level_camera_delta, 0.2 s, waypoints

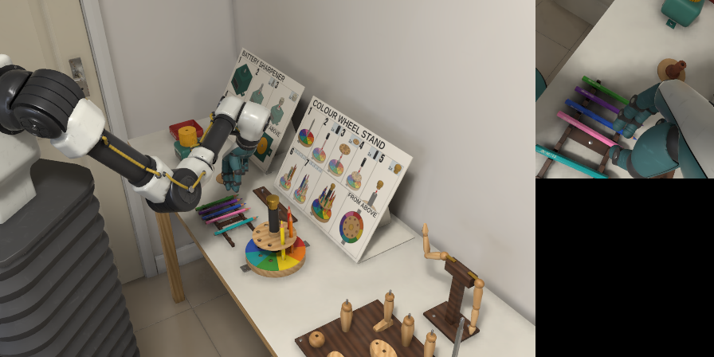R -136 845 1247, -4 93 -37, -49 30 81, 15, tips 15 32 124, 23 62 126, 7 61 126, -10 40 66, -21 39 59. Base. Camera 1746, -3 55 83, 100 5 0

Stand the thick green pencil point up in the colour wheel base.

R501500499500500500499t500500500i500499500m500502500r500500500l500500500 B535544463
